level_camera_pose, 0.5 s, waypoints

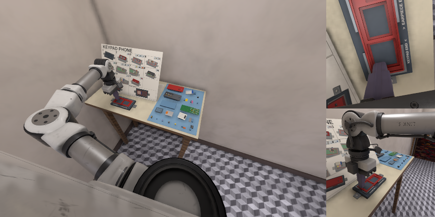R -304 505 519, -1 100 0, -34 0 -94, 0. Camera 531, 0 77 64, 100 0 0
R424626380499600500466500406000

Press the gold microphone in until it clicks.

R425623379499600500466500406000
